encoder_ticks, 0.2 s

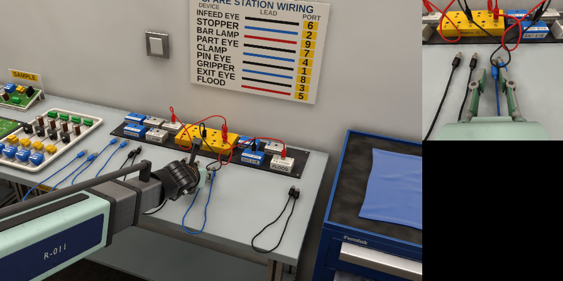R joints 7 72 67 67 36 -16 140, 806 -60 19, 86 5 -51, 6 -100 0, 28. Torso joints 684. Base. Camera -130 -475 753, 79 33 -52, 39 -92 1
2132,2872,67,67,2454,1862,3640,28,684,0,0,2048

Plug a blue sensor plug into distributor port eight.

2129,2875,71,71,2443,1861,3653,28,684,0,0,2048
